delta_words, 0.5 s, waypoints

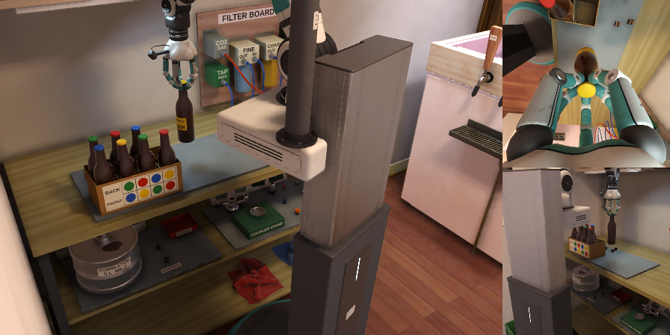R -219 558 1422, 0 100 1, 23 -1 97, 20, tips 0 -18 146, 18 -6 146, 11 15 147, -11 14 147, -17 -6 146. Base. Camera 888, 0 52 85, 100 -1 0

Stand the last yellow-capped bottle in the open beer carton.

R left 86 up 26 near 76 tipaway 0 close 14t500514492i481506488m487481486r513482487l520507487 B500500500
